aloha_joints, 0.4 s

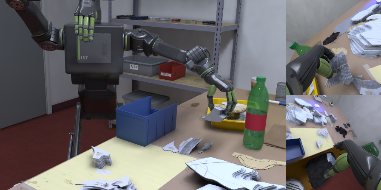R joints 130 15 -87 96 -86 93 -99, 426 18 400, 0 0 -100, 100 0 0, 96, tips 15 -12 123, 21 106 124, 4 106 125, -13 107 122, -28 104 102. L joints 63 57 -47 83 34 -87 69, 583 497 162, 13 3 -99, -57 -81 -10, 35, tips 15 -16 124, 21 -66 125, 4 -68 125, -13 -63 121, -28 -64 109. Torso joints 342. Camera 1736 142 558, -96 6 -28, 5 100 2
[1.093, 1.001, -0.823, 1.447, 0.586, -1.519, 1.202, 0.37, 0.015, -0.016, 0.124, 0.021, -0.066, 0.125, 0.004, -0.068, 0.125, -0.013, -0.063, 0.121, -0.028, -0.064, 0.109, 2.275, 0.270, -1.524, 1.678, -1.509, 1.627, -1.731, 1.00, 0.015, -0.012, 0.123, 0.021, 0.106, 0.124, 0.004, 0.106, 0.125, -0.013, 0.107, 0.122, -0.028, 0.104, 0.102, 0.342]

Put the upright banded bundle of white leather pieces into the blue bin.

[1.128, 0.984, -0.817, 1.714, 0.636, -1.791, 1.335, 0.21, 0.015, -0.034, 0.121, 0.021, -0.057, 0.122, 0.005, -0.061, 0.123, -0.012, -0.061, 0.120, -0.028, -0.064, 0.109, 2.276, 0.269, -1.523, 1.674, -1.508, 1.628, -1.733, 1.00, 0.015, -0.012, 0.123, 0.021, 0.106, 0.124, 0.004, 0.106, 0.125, -0.013, 0.107, 0.122, -0.028, 0.104, 0.102, 0.341]
